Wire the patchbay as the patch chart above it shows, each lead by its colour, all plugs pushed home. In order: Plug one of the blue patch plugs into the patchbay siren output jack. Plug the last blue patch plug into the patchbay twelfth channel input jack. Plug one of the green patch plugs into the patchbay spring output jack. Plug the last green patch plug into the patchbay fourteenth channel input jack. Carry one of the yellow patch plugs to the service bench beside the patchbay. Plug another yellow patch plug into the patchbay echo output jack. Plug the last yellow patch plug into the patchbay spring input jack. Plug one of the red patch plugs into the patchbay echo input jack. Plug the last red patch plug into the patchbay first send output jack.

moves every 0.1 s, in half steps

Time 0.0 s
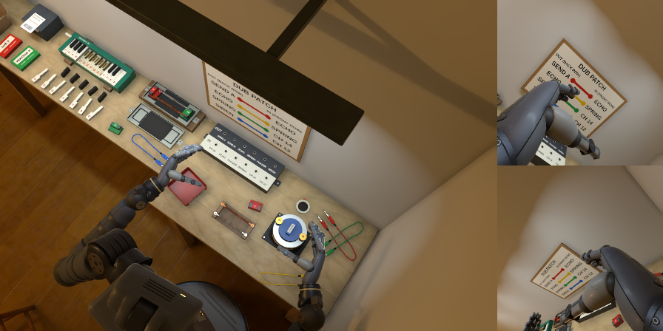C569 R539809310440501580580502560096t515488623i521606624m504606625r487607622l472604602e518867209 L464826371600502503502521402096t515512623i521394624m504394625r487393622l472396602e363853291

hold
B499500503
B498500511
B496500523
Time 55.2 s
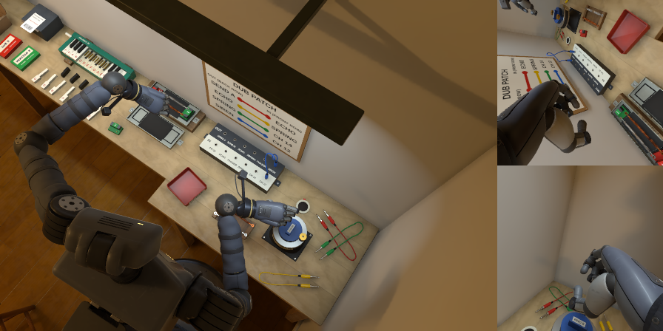C569 R540843342565574519574445462013t518527606i517566607m507543574r490541566l479539560e497856269 L426838435518581556421478558013t517473607i517433607m506456574r490460566l479461559e340802376

R573488482466514507500
R579498481465512509500
R586514481469514514500e547484520
R590526479472516517500
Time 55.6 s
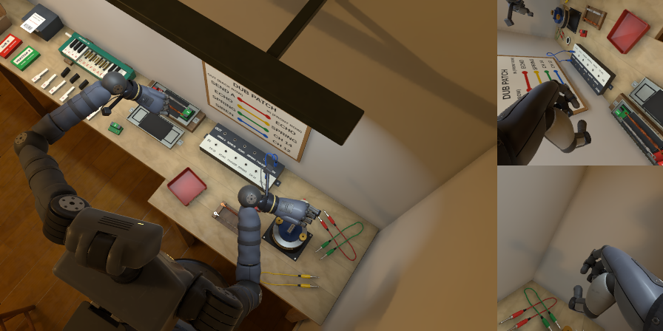C569 R555843337561579496575442468013t518527606i517566607m507543574r490541566l479539560e505853274 L426838435518581556421478558013t517473607i517433607m506456574r490460566l479461559e340802376

R590538478477518522500
R586548477481518525500
R578558477482518527500
R566568477482514527500
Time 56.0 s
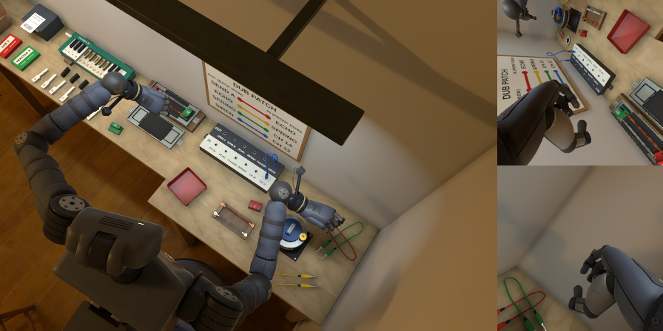C569 R573852332545586475580449467013t518527606i517566607m507543574r490541566l479539560e512850279 L426838435518581556421478558013t517473607i517433607m506456574r490460566l479461559e340802376

R552578476484510529500
R538584475486506530500e520492502
R524586472491502533500e520496490
R515584468497500534500e511500484
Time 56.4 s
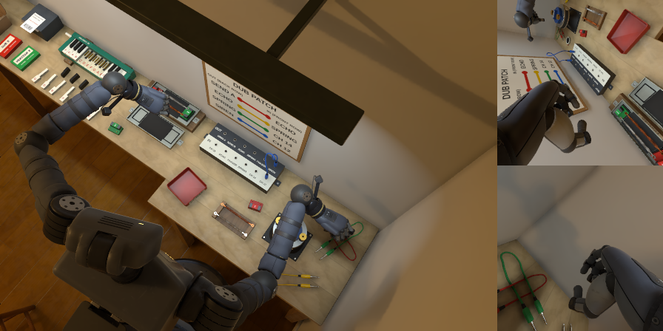C569 R583872325520590462588467466013t518527606i517566607m507543574r490541566l479539560e516848280 L426838435518581556421478558013t517473607i517433607m506456574r490460566l479461559e340802376

R506574469500504533500
R501558474498510530500
R500542480496518530500
R501532484494522529500
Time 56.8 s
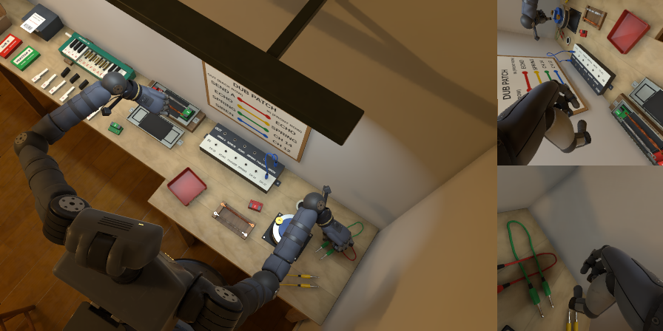C569 R583885319495591460591487460013t518527606i517566607m507543574r490541566l479539560e517847281 L426838435518581556421478558013t517473607i517433607m506456574r490460566l479461559e340802376

R502530488493520525500
R500534490494516521500
R500534492495512513500
R499530494499506506500
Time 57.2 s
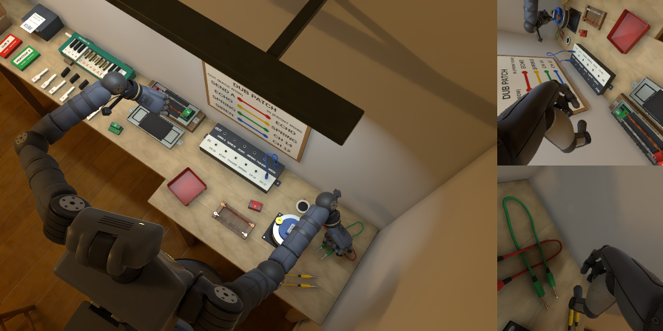C569 R582892317476587457586499449013t518527606i517566607m507543574r490541566l479539560e521842288 L426838435518581556421478558013t517473607i517433607m506456574r490460566l479461559e340802376

R500516498500502502500
R500506500
hold
hold
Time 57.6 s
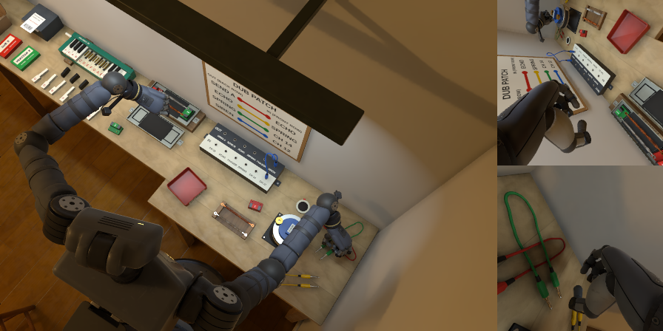C569 R582894317474587457586500448013t518527606i517566607m507543574r490541566l479539560e521842289 L426838435518581556421478558013t517473607i517433607m506456574r490460566l479461559e340802376

R503522496
R505544495502498500500
R507552495
R507550497502498498500
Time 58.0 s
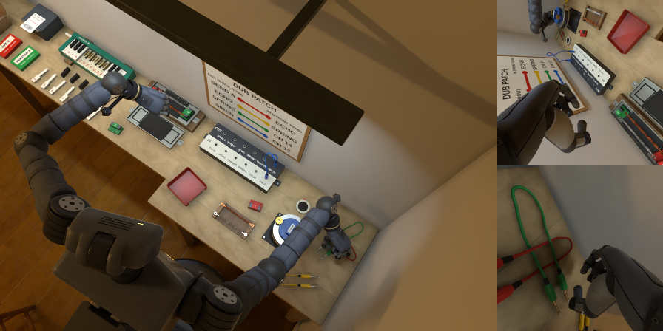C569 R583902316474587458586500449013t518527606i517566607m507543574r490541566l479539560e522841290 L426838435518581556421478558013t517473607i517433607m506456574r490460566l479461559e340802376

R507542497
R507530495
R509516494
R511510494
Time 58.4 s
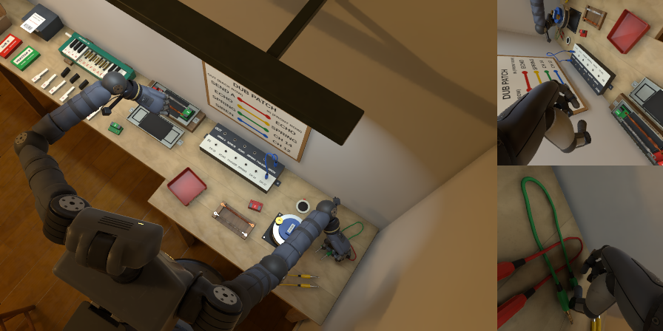C569 R584908315475587458586500450013t517527606i517566607m507543574r490541566l479539560e523839291 L426838435518581556421478558013t517473607i517433607m506456574r490460566l479461559e340802376

R512510492
R512510492
R511508494
R509508496
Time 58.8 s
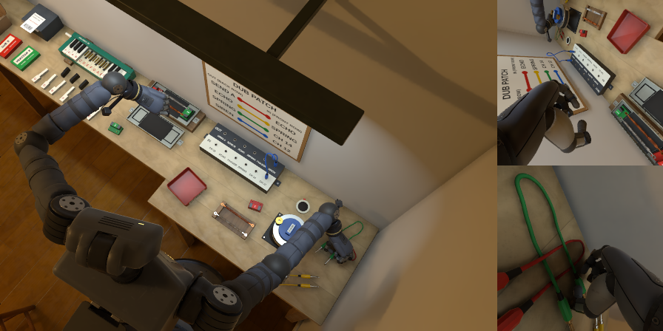C569 R587910314475587458586500450013t517527606i517566607m507543574r490541566l479539560e525838292 L426838435518581556421478558013t517473607i517433607m506456574r490460566l479461559e340802376

hold
Ri500501501
hold
hold
R500504498
